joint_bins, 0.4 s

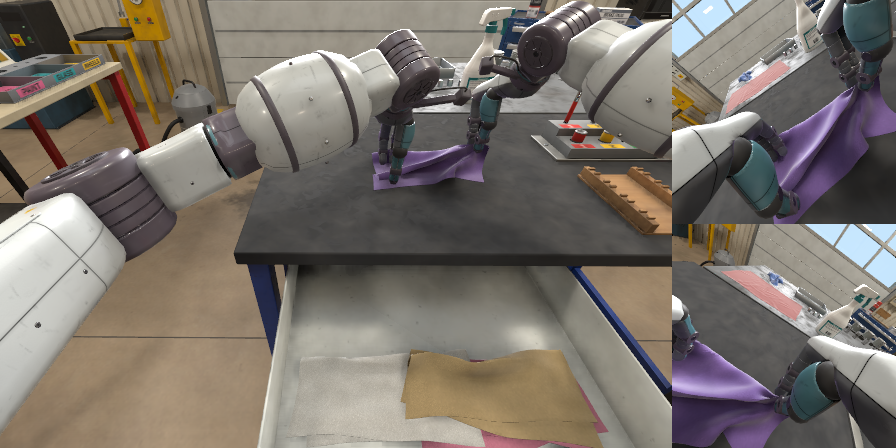R joints 119 49 -72 83 63 -71 36, 937 -323 918, 0 1 -100, 100 -2 0, 0, tips 21 44 154, 29 64 155, 6 64 155. L joints 116 12 -71 81 45 -88 61, 886 -126 883, -2 0 -100, -100 2 2, 64, tips 21 -16 154, 30 -101 155, 6 -100 155. Torso joints 276. Base. Head 0 40. Camera 264 0 1234, 77 0 -64, 0 -100 0

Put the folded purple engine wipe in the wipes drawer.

128 128 128 128 128 128 128 0 128 128 128 128 128 128 128 128 128 127 128 127 129 126 129 129 127 128 124 128 128 132 128 128 131 128 128 128 128 128 128 128
